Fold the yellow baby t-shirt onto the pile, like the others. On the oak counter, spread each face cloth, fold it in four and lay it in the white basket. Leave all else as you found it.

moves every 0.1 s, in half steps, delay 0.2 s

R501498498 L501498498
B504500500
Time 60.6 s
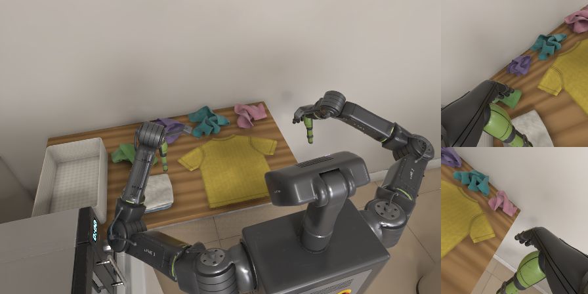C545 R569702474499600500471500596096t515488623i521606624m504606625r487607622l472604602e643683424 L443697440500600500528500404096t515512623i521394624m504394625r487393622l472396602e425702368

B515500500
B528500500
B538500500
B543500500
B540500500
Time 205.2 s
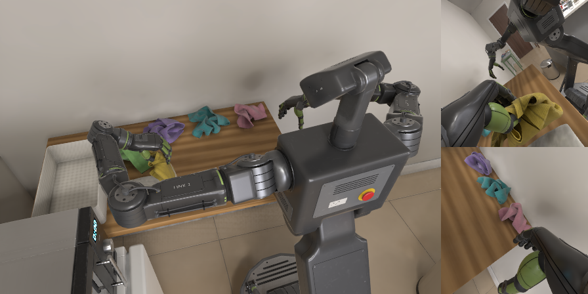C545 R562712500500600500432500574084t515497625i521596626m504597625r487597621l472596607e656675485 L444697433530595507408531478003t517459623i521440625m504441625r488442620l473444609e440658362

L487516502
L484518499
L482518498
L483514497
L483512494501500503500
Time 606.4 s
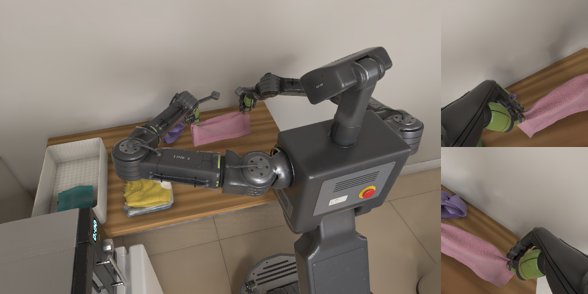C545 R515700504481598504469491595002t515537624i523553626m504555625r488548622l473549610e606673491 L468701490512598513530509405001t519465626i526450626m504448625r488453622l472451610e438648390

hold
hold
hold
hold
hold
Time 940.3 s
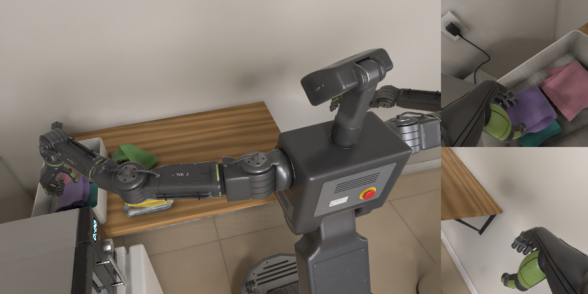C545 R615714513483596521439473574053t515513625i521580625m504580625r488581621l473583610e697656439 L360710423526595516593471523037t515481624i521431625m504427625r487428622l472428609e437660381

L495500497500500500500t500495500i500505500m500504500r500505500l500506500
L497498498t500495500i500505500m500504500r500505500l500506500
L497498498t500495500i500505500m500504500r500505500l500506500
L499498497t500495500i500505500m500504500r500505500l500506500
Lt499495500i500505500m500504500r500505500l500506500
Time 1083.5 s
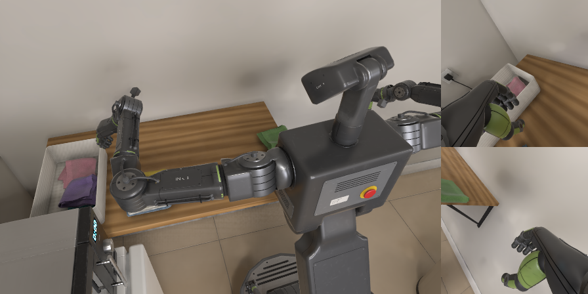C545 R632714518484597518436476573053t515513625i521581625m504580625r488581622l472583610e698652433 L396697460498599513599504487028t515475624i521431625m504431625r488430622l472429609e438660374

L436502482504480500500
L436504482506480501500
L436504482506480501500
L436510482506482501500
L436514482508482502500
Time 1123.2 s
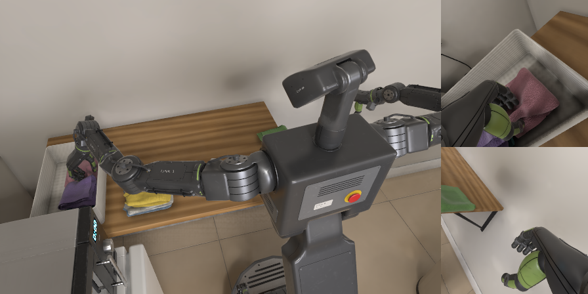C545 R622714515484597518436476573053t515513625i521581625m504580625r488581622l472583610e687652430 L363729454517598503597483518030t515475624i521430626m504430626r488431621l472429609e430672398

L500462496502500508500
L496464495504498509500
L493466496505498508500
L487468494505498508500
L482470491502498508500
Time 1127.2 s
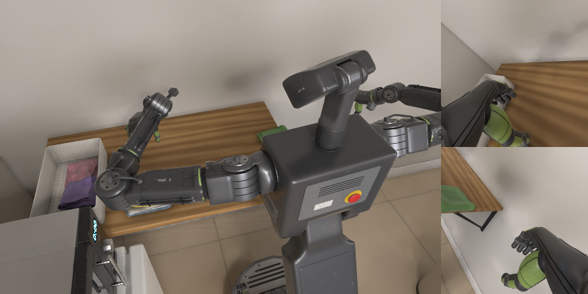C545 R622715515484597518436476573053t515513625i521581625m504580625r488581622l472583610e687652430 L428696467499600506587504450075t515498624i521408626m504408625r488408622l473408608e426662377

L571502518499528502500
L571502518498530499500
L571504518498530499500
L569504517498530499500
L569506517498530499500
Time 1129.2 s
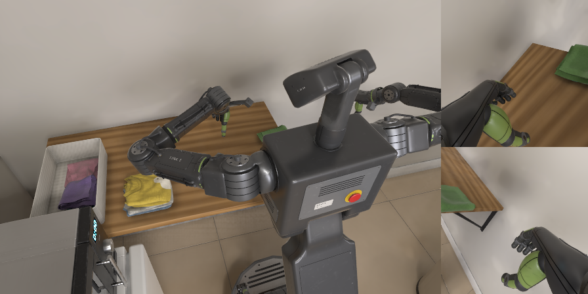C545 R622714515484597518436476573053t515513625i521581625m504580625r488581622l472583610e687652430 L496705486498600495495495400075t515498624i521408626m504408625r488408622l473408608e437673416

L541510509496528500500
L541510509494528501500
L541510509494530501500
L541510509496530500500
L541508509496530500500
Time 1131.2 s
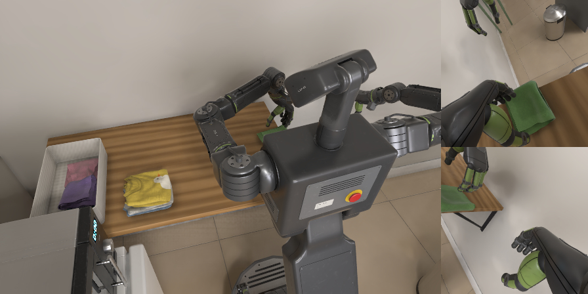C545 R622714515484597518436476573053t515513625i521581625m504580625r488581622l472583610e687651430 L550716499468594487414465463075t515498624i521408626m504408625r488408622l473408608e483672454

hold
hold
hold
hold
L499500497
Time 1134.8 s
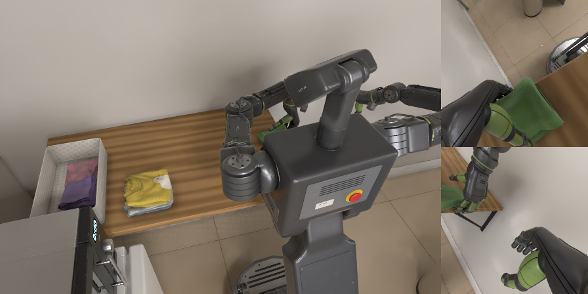C545 R622714515484597518436476573053t515513625i521581625m504580625r488581622l472583610e687651430 L554730502440578483425438478094t515508624i521399626m504398625r487398622l473402606e508670458

hold
L498494496
hold
hold
L499498497501500498500t500496500i500504500m500505500r500504500l499506503
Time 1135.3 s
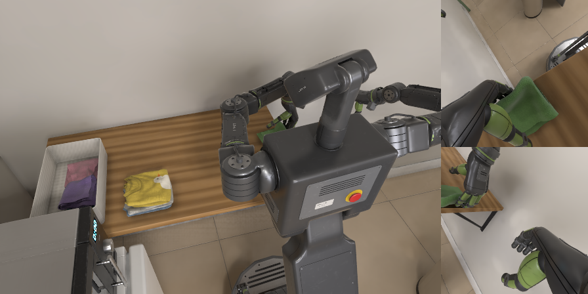C545 R622714515484597518436476573053t515513625i521581625m504580625r488581622l472583610e687651430 L552725501441579483425438477094t515508624i521399626m504398625r487398622l473402606e504668458

L501498498
Lt500496500i500503500m500505500r500504500l499505502
L503500499t500496500i500503500m500505500r500504500l500505501
L503502499t500496500i500503500m500505500r500504500l500505501
L504502498t500496500i500503500m500505500r500504500l500502500
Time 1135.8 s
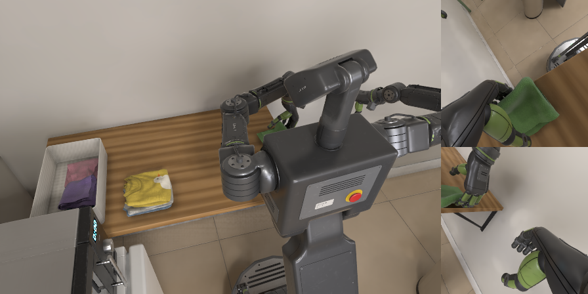C545 R622714515484597518436476573053t515513625i521581625m504580625r488581622l472583610e687651430 L553725501441579483424439477084t515503625i521403626m504404625r488402622l473410609e504668458

Lt500496500i500503500m500505500r500504500l499499499
L501500498t500496500i500503500m500505500r500504500l499497498
L501502498t500497500i500503500m500505500r500504500l499497498
L501502498499500497500t500497500i500503500m500505500r500504500l499497498
L503502499t500496500i500503500m500505500r500504500l499492498e509494501
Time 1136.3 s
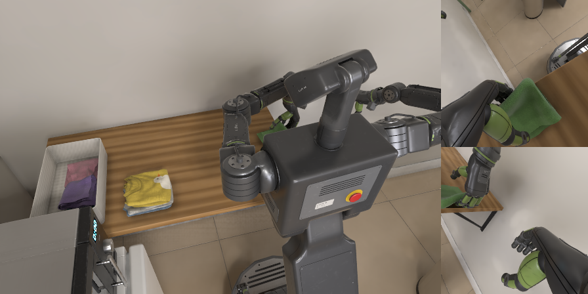C545 R622714515484597518436476573053t515513625i521581625m504580625r488581622l472583610e687651430 L554726502441579483424439477071t515496625i521408626m504412625r488409622l474418611e506669458

Li500503500m500505500r500504500
L504500498t500496500i500503500m500505500r500505500
L504502498t500496500i500503500m500505500r500505500
L504502498i500503500m500505500r500505500
L501500498t500496500i500503500m500505500r500505500
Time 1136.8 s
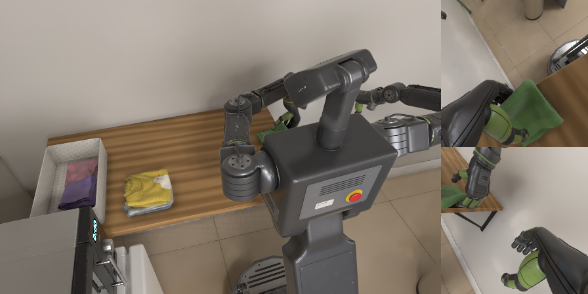C545 R622714515484597518436476573053t515513625i521581625m504580625r488581622l472583610e687651430 L555727502442580483424439478061t515492625i521413626m504419626r488415622l473410609e507668458

L501500498t500496500i500503500m500505500r500505500
L501502498t500496500i500503500m500506500r500505500
L502502497t500496500i500504500m500506500r500505500
L504500498t500496500i500504500m500506500r500506500
L503500499t500496500i500505500m500506500r500506500
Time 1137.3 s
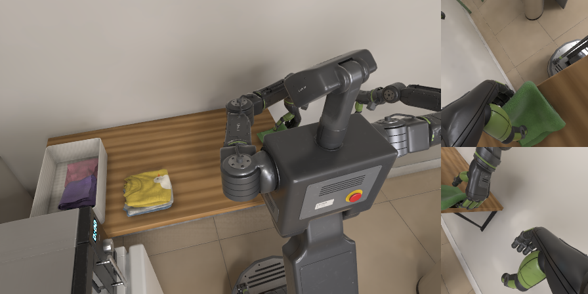C545 R622714515484597518436476573053t515513625i521581625m504580625r488581622l472583610e687651430 L556729502442580483424439478048t515486625i521418626m504428626r488424622l473410609e509669458

L503502499501500498500t500496500i500505500m500506500r500506500
L502502497t500496500i500506500m500506500r500506500
L502500497t500495500i500506500m500506500r500506500
L503500499t500495500i500507500m500506500r500506500
L504502498t500495500i500507500m500506500r500506500
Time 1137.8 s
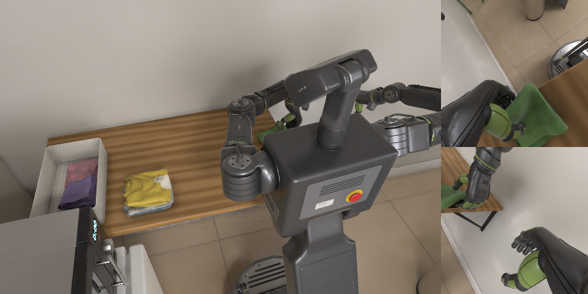C545 R622714515484597518436476573053t515513625i521581625m504580625r488581622l472583610e687651430 L557729503442580483423440477033t515480625i521426626m504437626r488433622l473410609e510669458

L504502498t500495500i500507500m500506500r500506500
L503502499t500495499i500507499m500506499r500506500
L503502499t500494499i500507499m500507499r500506500
L504502498t500495500i500506500m500506500r500506499
Lm500506499r500506499
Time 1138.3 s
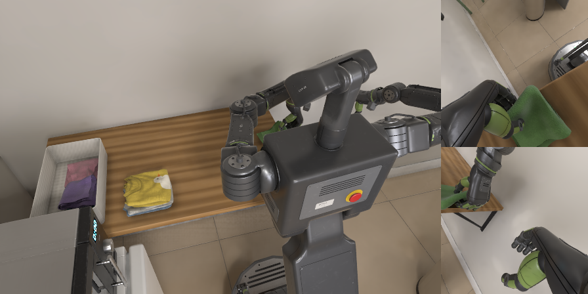C545 R622714515484597518436476573053t515513625i521581625m504580625r488581622l472583610e687651430 L559731503442580483423440477016t515472624i521437625m504446626r488442622l472410609e512670457

Lt500495500i500505500m500506499r500505500
Lt500493499i500506499r500505500
Lt500497499i500507499r500504500
Li500506500m501504498
Li500506500
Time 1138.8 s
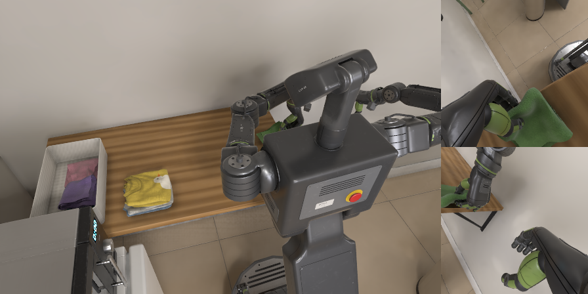C545 R622714515484597518436476573053t515513625i521581625m504580625r488581622l472583610e687651430 L559731503442580483423440477010t514472625i521444626m503450627r488451622l472410609e513670457

Li500507498
Lt501491498i500504498m500504498
Lt502483496i499507497m501506497
Lt502476493i499510496m501508496l500501500
Lt503476492i499512495
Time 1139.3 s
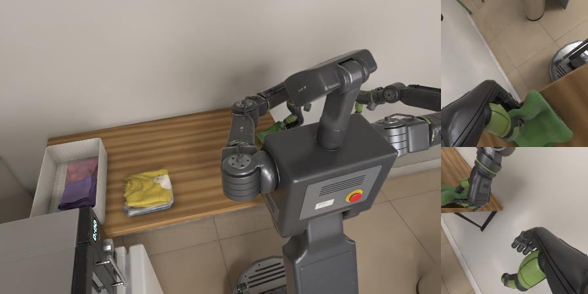C545 R622714515484597518436476573053t515513625i521581625m504580625r488581622l472583610e687652430 L559731503442580483423440477009t514473625i521448626m503451627r488453622l472410609e513670457

L499498497
Ll500502500
hold
hold
L485468493504500490500l500501500
L471440489507498481500l500502500
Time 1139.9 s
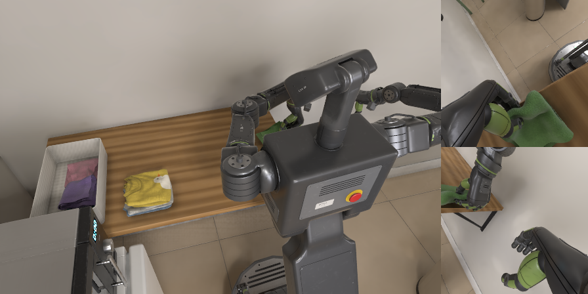C545 R622714515484597518436476573053t515513625i521581625m504580625r488581622l472583610e687652430 L559731503442580483423440477006t514471625i522449625m504450627r488452622l472413609e513670457

L462434489509494477500
L463438491510490476500m501509495e416478495
L465442492508488475500l500501500e419476490
L466446491507486476500t503478493
L464454490507486476500l500501500
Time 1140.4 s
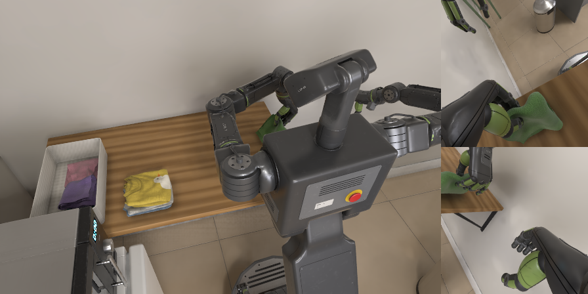C545 R622714515484597518436476573053t515513625i521581625m504580625r488581622l472583610e687651430 L552717502459590487415457469006t514470624i522448626m504450627r488452622l472415609e493666457

L463460491509486477500l500501500
L463468491509480482500l500501500
L465472492507476488500l500501500
L467476492505474491500l500501500
L469478493507472493500l500501500
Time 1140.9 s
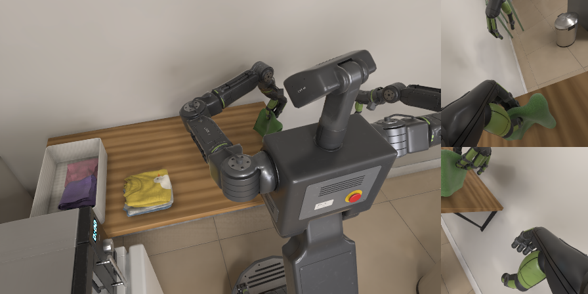C545 R622714515484597518436476573053t515513625i521581625m504580625r488581622l472583610e688652430 L545707500478597490414476455006t514469624i522448626m504449627r488452622l472417609e473665451

L469480493507472493500l500501500
L467480492506472494500l500501500
L467482492506472494500l500501500
L467484492506472494500l500501500
L467486492506472494500l500501500
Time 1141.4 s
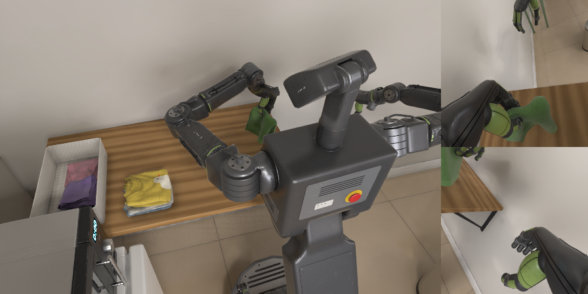C545 R622714515484597518436476573053t515513625i521581625m504580625r488581622l472583610e687652430 L535701499489599492429486431006t513469624i522448626m504449627r488452622l472419609e462665445

L469486490507472493500l500501500
L467486489507472493500l500501500
L467488489506472494500l500502500
L469488490505472496500e479492480
L470490491503472499500e483488485
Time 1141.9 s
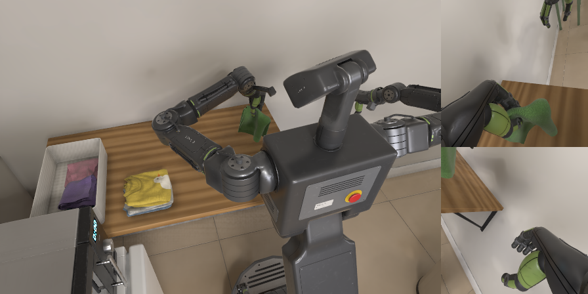C545 R622714515484597518436476573053t515513625i521581625m504580625r488581622l472583610e687652430 L528698497496600496447494415006t513469624i522448626m504449627r488452622l472420609e453665438

L469490493502470501500l500502500
L470492491500470500500
L470492491502470501500
L471492489502472501500l500502500
L471492489501472498500
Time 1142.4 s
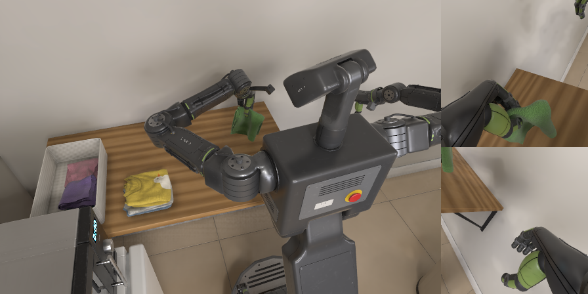C545 R622715515484597518436476573053t515513625i521581625m504580625r488581622l472583610e687651430 L519696495499600498475497403006t512469624i522448626m504449627r488452622l472423609e448663434

L470492491503470499500
L469492490502470501500l500502500
L470492488500472500500t505478493
L469492490500470500500
L467494489502470501500l501502500e493482493
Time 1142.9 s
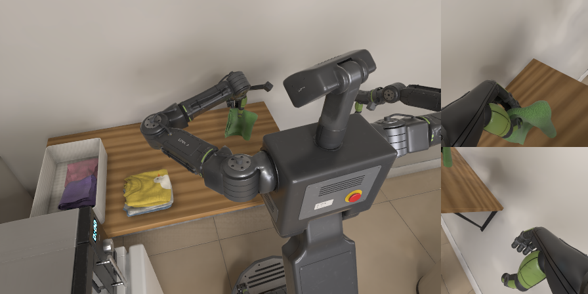C545 R622714515484597518436476573053t515513625i521581625m504580625r488581622l472583610e687651430 L511694493500600499503499400006t512470624i522449626m504449627r488452622l472425609e446662431

L465494488502472501500e490478489
L463492487500472500500e492486490
L461492488500470500500l500501500
L457494486502472501500
L454492483502476501500
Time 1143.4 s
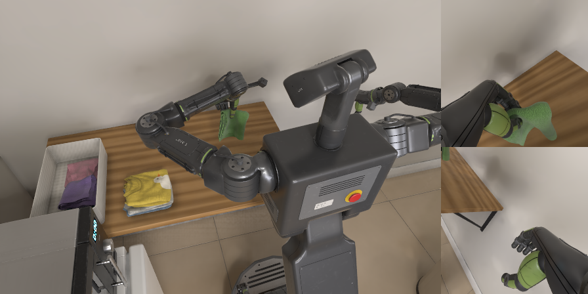C545 R622714515484597518436476573053t515513625i521581625m504580625r488581622l472583610e687651430 L503693491500600500528500404006t512470624i522449625m504449627r488452622l473427609e443658429

L449490483501476498500l500501500
L445490483501478498500
L440490482500478500500
L437490480500478500500l500501500
L434490478500478500500
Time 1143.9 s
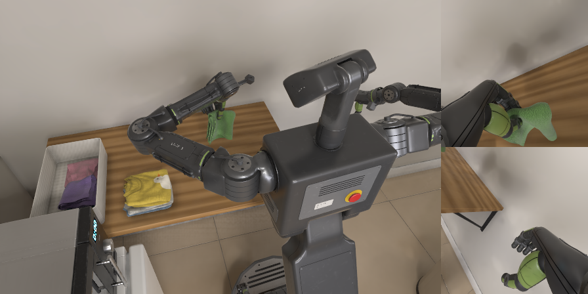C545 R622714515484597518436476573053t515513625i521581625m504580625r488581622l472583610e687651430 L488691487501600501551501414006t512470624i522449625m504449627r488452622l473429609e439658422

L430490476500478500500e475492452
L428490477501478498500l500501500
L426490476501478498500
L424492475500478500500
L423492476502478501500l500501500
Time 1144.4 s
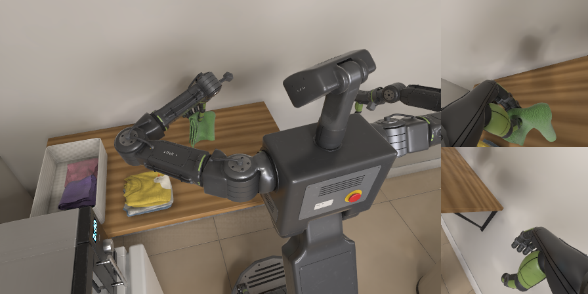C545 R622714515484597518436476573053t515513625i521581625m504580625r488581622l472583610e687651430 L469689482502600502568500427006t511470624i522449625m504449627r488452622l472430609e432657410

L423490476502478501500
L425492477500478500500
L425494477500478500500l500501500
L426494478501478498500
L429494478501478498500
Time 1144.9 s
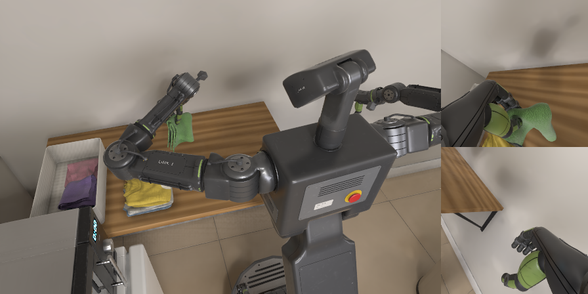C545 R622714515484597518436476573053t515513625i521581625m504580625r488581622l472583610e687652430 L448687476501600502582500443006t511470624i522449625m504449627r488452622l472431609e428657398

L431496479502480501500l500501500e495492466
L432496481502480501500
L432496481503480499500
L432496481503482499500t506477493l500501500
L432496481503482499500
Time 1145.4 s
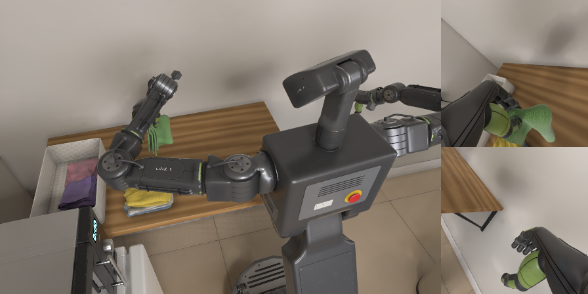C545 R622714515484597518436476573053t515513625i521581625m504580625r488581622l472583610e687652430 L430686472502600504591500458006t511470624i522449625m504449627r488452622l472432609e427656388

L432496481503480502500i498511496
L432498484503480502500l501501500
L432498484503480499500
L432498484503482499500i499512495l500501500
L432496484503482499500t506476492
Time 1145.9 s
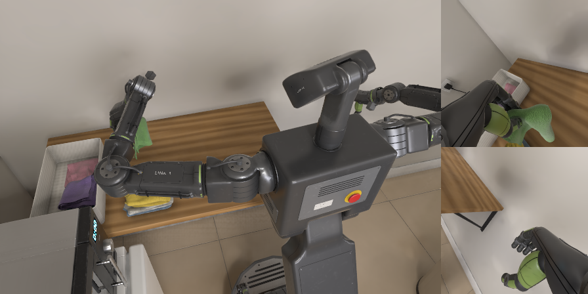C545 R622714515484597518436476573053t515513625i521581625m504580625r488581622l472583610e687652430 L409686467501600507597501478005t511470624i521450626m504449627r488452622l472433609e426656383

L432496484503480499500
L431496486502480501500l500501500
L432498484502480501500
L434498485504482500500
L434498485504482500500l501501500
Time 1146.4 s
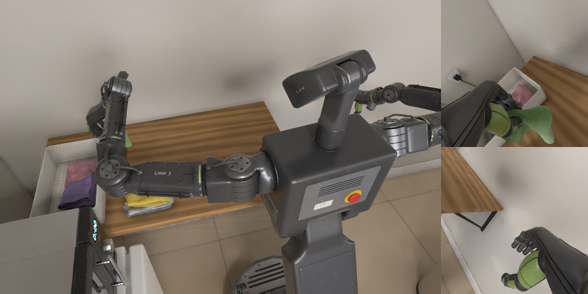C545 R622714515484597518436476573053t515513625i521581625m504580625r488581622l472583610e687652430 L390686464501600509600500495005t511470624i522450625m504449627r488452622l472434609e426657383

L432500484503482499500
L434502485503484499500
L434506485503486499500l500501500
L435512484503488499500
L439514484503488499500
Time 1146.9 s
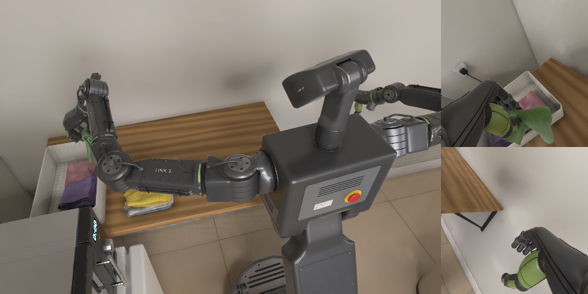C545 R622714515484597518436476573053t515513625i521581625m504580625r488581622l472583610e687652430 L371687460500599512599498512005t510470624i522450625m504449627r488452622l473435609e427657388

L464508490502492501500l500501500
hold
Ll500501500
L503496499l500501500
hold
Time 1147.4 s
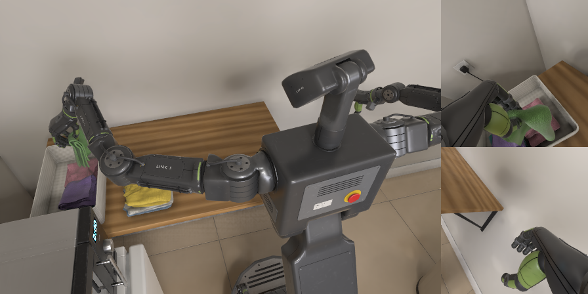C545 R621714515484597518436476573053t515513625i521581625m504580625r488581622l472583610e687652430 L360689458500599513598497518005t510470624i522450625m504449627r488451622l472436609e427657393

Ll501502500
hold
hold
Ll500501500
L504496498
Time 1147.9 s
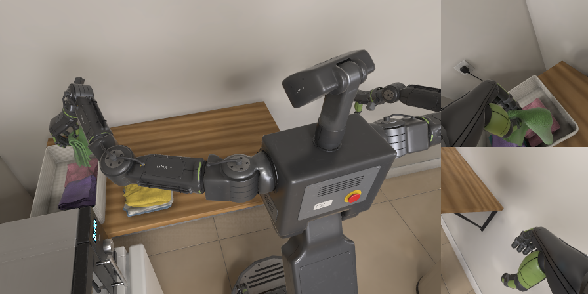C545 R622714515484597518436476573053t515513625i521581625m504580625r488581622l472583610e687652430 L360689458500599513598498518005t510470624i522450625m504449627r488451622l473438609e427657393

Ll500501500
Ll500501500
L501496498l500501500
Ll500502500
hold
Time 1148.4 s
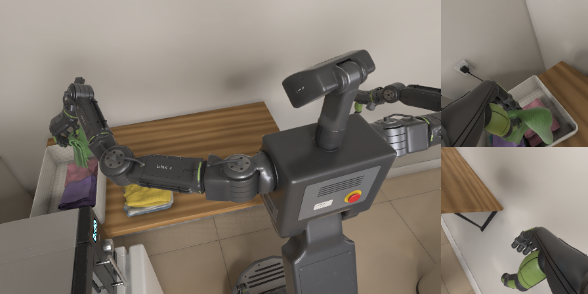C545 R622714515484597518436476573053t515513625i521581625m504580625r488581622l472583610e687652430 L361689458500599513598498518005t510470624i522450625m504449627r488451622l472440609e427657393

hold
L497498498501498498500l501502500
L474506493503494499500
L452514490503490499500
L464510490501492498500l500501499
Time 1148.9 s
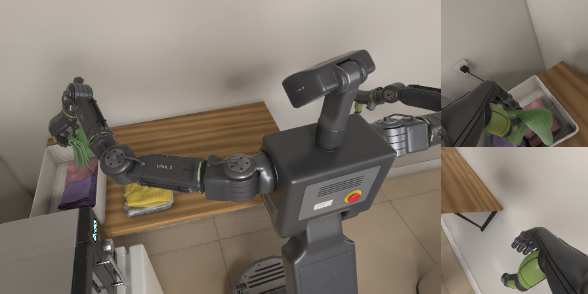C545 R622714515484597518436476573053t515513625i521581625m504580625r488581622l472583610e687652430 L359689458500599514598497519005t510470624i522450625m504449627r488451622l472442609e427657393

L489502495
hold
hold
hold
Ll500499501
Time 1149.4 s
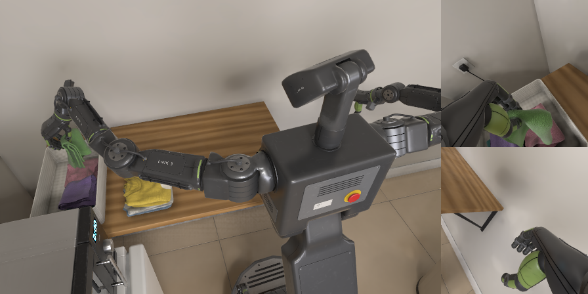C545 R622714515484597518436476573053t515513625i521581625m504580625r488581622l472583610e687652430 L353691457500599514597496523005t510470624i522450625m504449627r488451622l473444608e429657399

hold
hold
Ll500501500
hold
hold
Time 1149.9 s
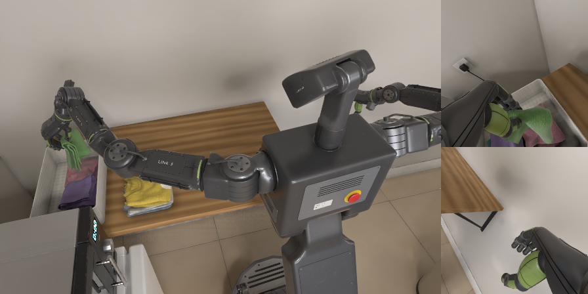C545 R622714515484597518436476573053t515513625i521581625m504580625r488581622l472583610e687652430 L353692457500599514597496523005t510470624i522450625m504449627r488451622l472443609e429657399

Ll500501500
hold
Ll500501500
Ll501501500
hold
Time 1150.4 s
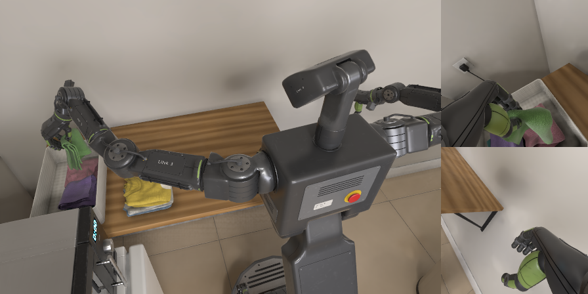C545 R622714515484597518436476573053t515513625i521581625m504580625r488581622l472583610e687652430 L353691457500599514597496523005t510470624i522450625m504449627r488451622l472444609e429657399

Ll500501500
hold
hold
Ll500501500
hold
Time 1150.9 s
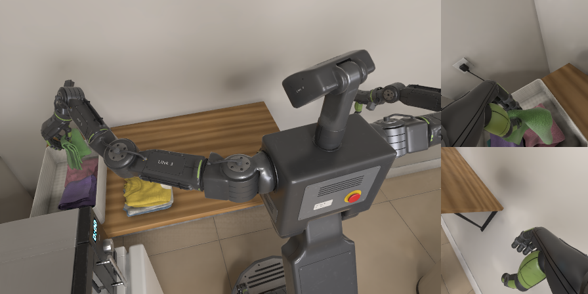C545 R622714515484597518436476573053t515513625i521581625m504580625r488581622l472583610e687652430 L353691457500599514597496523005t510470624i522450625m504449627r488451622l472446609e429657399

hold
Ll500501500
hold
hold
Ll501501500
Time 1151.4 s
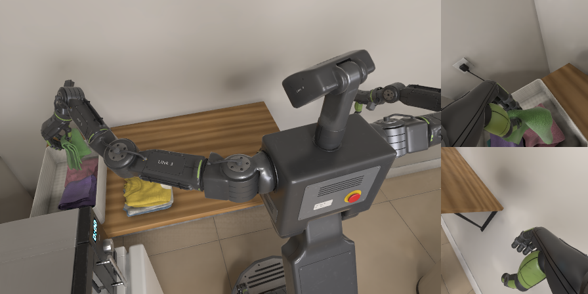C545 R622714515484597518436476573053t515513625i521581625m504580625r488581622l472583610e687652430 L353691457500599514597496523005t510470624i522450625m504449627r488451622l472447609e429657399

hold
hold
Ll500501500
hold
hold
